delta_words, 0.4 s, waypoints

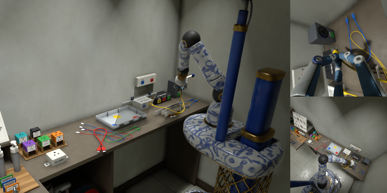R 290 607 1790, 8 73 68, -10 69 -72, 1, tips 0 -7 145, 8 4 145, -9 5 146. Base. Camera 1556, 2 36 93, 100 -5 0

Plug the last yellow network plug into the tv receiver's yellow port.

R left 72 up 1 near 8 tipaway 2 ccw 16 close 1t500502499i495498497m505498497 B500500500
